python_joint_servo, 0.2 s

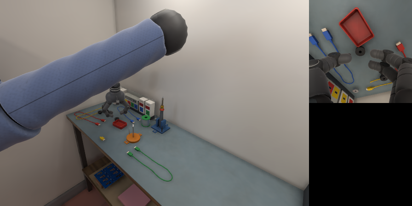R joints -12 114 -1 115 -60 11 34, 597 -644 830, 14 -1 -99, 4 100 0, 39, tips 0 -31 159, 15 30 160, -15 30 160. Torso joints 514. Base. Camera -292 -547 1354, 83 -33 -45, -35 -94 4
arm.servo_j([-0.216, 1.998, -0.021, 1.999, -1.045, 0.189, 0.594])
arm.gripper.move(0.039)
arm.move_thumb(0.000, -0.031, 0.159)
arm.move_index(0.015, 0.030, 0.160)
arm.move_middle(-0.015, 0.030, 0.160)
torso.move(0.514)
base.move(0.000, 0.000, 0.000)

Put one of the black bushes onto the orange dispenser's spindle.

arm.servo_j([-0.245, 1.990, -0.014, 1.997, -1.031, 0.171, 0.594])
arm.move_thumb(0.000, -0.032, 0.158)
